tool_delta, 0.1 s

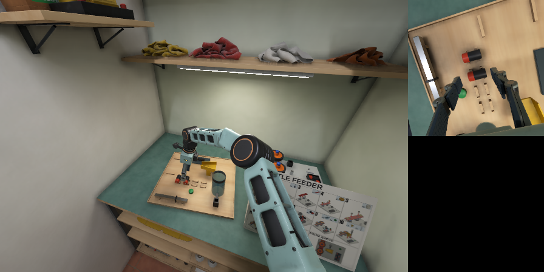R -106 662 597, -17 99 4, 21 0 98, 67. Base. Camera 755, 0 56 83, 100 0 0

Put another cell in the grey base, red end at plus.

R498500517 B500500500
